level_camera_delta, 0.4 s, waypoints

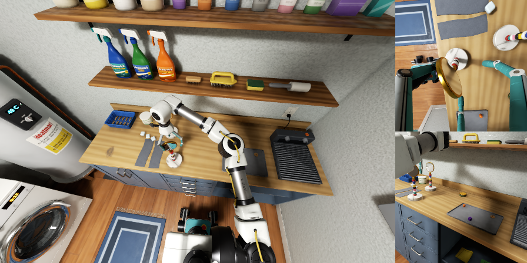R -171 736 429, 0 100 0, 66 0 75, 111, tips 0 -57 201, 56 32 200, -56 32 200. Camera 968, 0 82 58, 100 0 0

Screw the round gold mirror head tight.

R491488482500499501506t500492500i500500500m500500500
